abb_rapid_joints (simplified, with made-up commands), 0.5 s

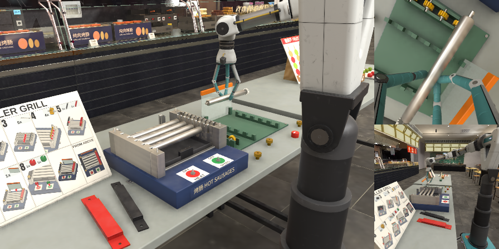R joints 68 66 -85 87 81 -74 29, 550 -520 918, 1 -1 -100, 99 -14 1, 13, tips 0 -26 198, 3 4 199, -5 4 198. Torso joints 490. Base. Camera -140 641 1326, 57 -73 -37, -80 -61 -2
MoveAbsJ [67.9,66.4,-84.8,86.5,81.0,-74.1,29.4], v10, fine, tool0;
g_MoveTo 12.5;
Set_thumb [0.0,-26.4,198.4];
Set_index [3.4,3.8,198.6];
Set_middle [-5.0,4.1,198.3];
Set_torso [489.6];
Set_base [0.0,0.0,0.0];

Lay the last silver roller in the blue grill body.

MoveAbsJ [71.4,65.8,-85.8,111.0,77.7,-81.0,54.3], v300, fine, tool0;
g_MoveTo 15.3;
Set_thumb [0.0,-11.0,194.2];
Set_index [-14.3,-8.2,189.5];
Set_middle [12.2,-7.3,190.3];
Set_base [-0.1,-0.1,0.0];
